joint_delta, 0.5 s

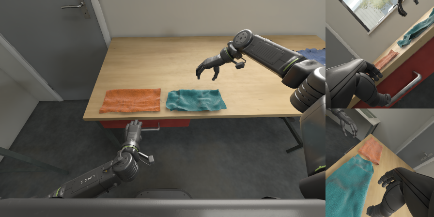R joints 83 37 -91 55 123 -67 -70, 623 -208 913, 0 0 -100, 20 98 0, 56, tips 12 5 104, 17 73 106, 3 74 105, -11 74 102, -23 75 92. L joints 0 37 -57 128 -45 -69 75, 399 104 801, 52 0 -85, -85 -1 -52, 40, tips 13 -13 104, 17 -65 105, 3 -65 105, -10 -66 102, -23 -68 91. Torso joints 699. Base. Head 0 54. Camera 126 0 1359, 58 0 -81, 0 -100 0

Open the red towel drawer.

R495450517421510425404501t500500500i500500500m500500500r500500500l500500500 L479485494449456531539501t500500500i500500500m500500500l500500500 B500500500
